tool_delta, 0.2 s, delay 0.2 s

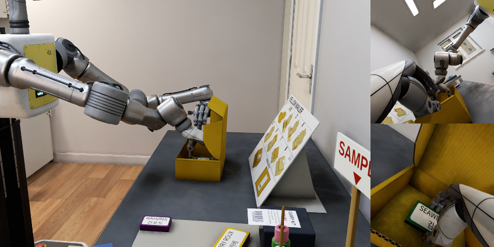R 61 491 1288, 1 100 7, 98 0 -18, 53, tips 13 17 134, 25 86 135, 7 86 135, -11 86 131. L 53 404 1468, -15 59 -80, 10 81 58, 23, tips 15 -31 135, 25 -70 135, 6 -71 135, -11 -71 131. Base. Camera 1275, 0 26 97, 100 1 0

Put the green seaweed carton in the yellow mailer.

R499500504500500500485t498512499i499494499m500496500r500497499 L500500500500500500501t500500499i500500500m500500500r500499500 B500500500
